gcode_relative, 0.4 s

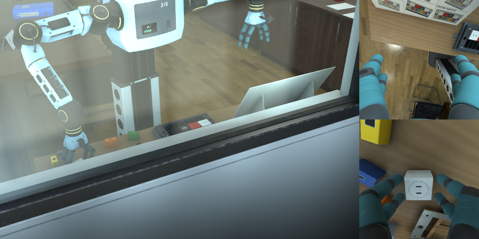R 265 -474 37, 0 0 -100, -16 99 0, 53, tips 19 -34 131, 19 36 131, -19 35 131, -19 -34 131. L 322 359 338, 0 0 -100, 0 -100 0, 112, tips 19 66 131, 19 -66 131, -19 -66 131, -19 66 131. Base. Camera 1537 -896 966, -71 49 -51, 59 81 -3

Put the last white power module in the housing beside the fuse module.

T1 G91 G1 X-0.3 Y-0.2 Z0.1 A0.0 B0.0 C0.0 S26.7
T1 M100 (thumb) 0.0 8.3 -0.4
T1 M100 (index) 0.0 -10.0 -0.9
T1 M100 (middle) 0.0 -9.0 -0.9
T1 M100 (ring) 0.0 9.3 -1.0
